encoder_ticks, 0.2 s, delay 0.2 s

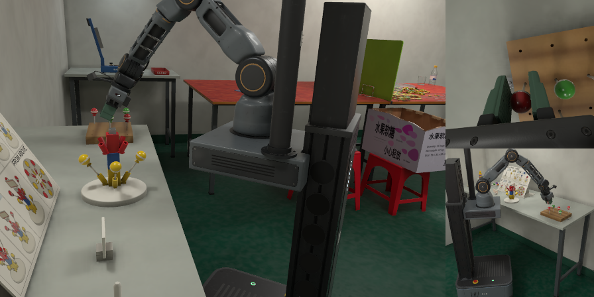R joints 3 39 100 45 27 99, 599 35 101, 35 31 -88, 65 -76 -1, 25. Torso joints 515. Base. Camera -281 1031 394, 38 -88 -30, -91 -41 5
2079,2495,3186,2562,2356,3169,25,515,0,0,2048

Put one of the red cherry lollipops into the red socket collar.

1987,2389,3255,2414,2390,3335,23,515,0,0,2048
